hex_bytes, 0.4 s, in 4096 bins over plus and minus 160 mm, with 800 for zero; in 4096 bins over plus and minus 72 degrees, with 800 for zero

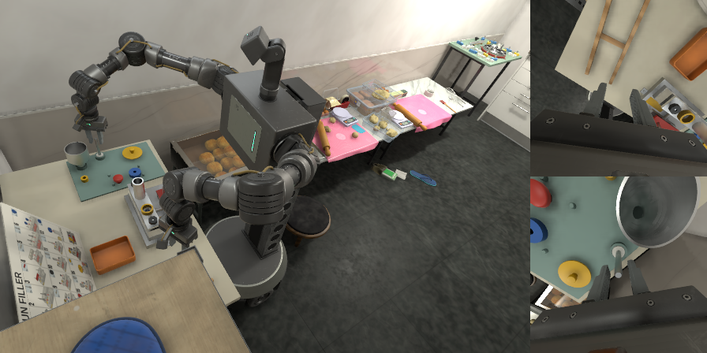R -570 1010 1088, 0 100 0, -100 0 -5, 31. L -117 916 550, 0 100 0, -85 0 53, 41. Base. Camera 1118, 12 71 70, 99 -17 0

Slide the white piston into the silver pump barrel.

807801866800800800B8B800800800800800800A13800800800
